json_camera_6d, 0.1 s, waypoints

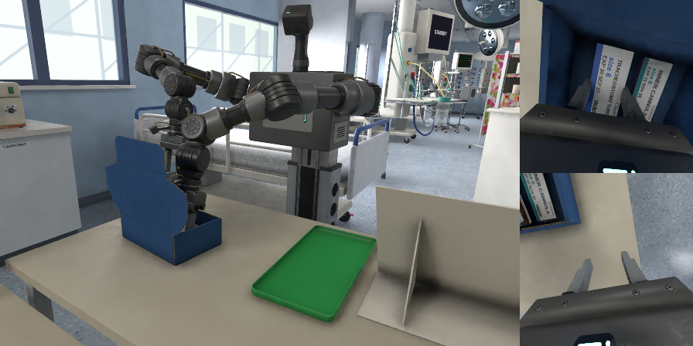R -299 -11 1197, -12 98 13, -82 -17 55, 52. L -220 162 959, -18 98 7, -77 -18 61, 51. Base. Camera 459, 2 -96 -27
{"right": {"position": [-0.299, -0.011, 1.197], "rotation": [-0.565, 0.035, -0.824, -0.816, -0.172, 0.552], "gripper": 0.052}, "left": {"position": [-0.220, 0.162, 0.959], "rotation": [-0.608, -0.058, -0.792, -0.774, -0.181, 0.607], "gripper": 0.051}, "base": [0.000, 0.000, 0.000]}

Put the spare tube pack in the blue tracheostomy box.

{"right": {"position": [-0.299, -0.011, 1.197], "rotation": [-0.565, 0.029, -0.825, -0.816, -0.171, 0.553], "gripper": 0.052}, "left": {"position": [-0.219, 0.171, 0.962], "rotation": [-0.607, -0.062, -0.793, -0.774, -0.183, 0.607], "gripper": 0.040}, "base": [-0.001, 0.000, -0.001]}
